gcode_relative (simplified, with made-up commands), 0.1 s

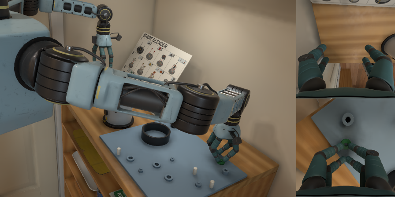R 552 -421 28, -1 0 -100, -73 69 1, 9, tips 18 -12 130, 19 13 130, -19 6 128, -19 -5 128. L 584 233 160, 0 0 -100, -31 -95 0, 91, tips 18 53 131, 19 -54 131, -19 -53 131, -19 53 131. Base. Camera -208 -672 577, 71 55 -44, 65 -75 10

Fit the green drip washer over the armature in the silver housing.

T1 G91 G1 X-0.7 Y5.3 Z5.0 A0.0 B0.0 C0.0 S0.0
T2 G91 G1 X0.0 Y0.0 Z0.0 A0.0 B0.0 C0.0 S90.9
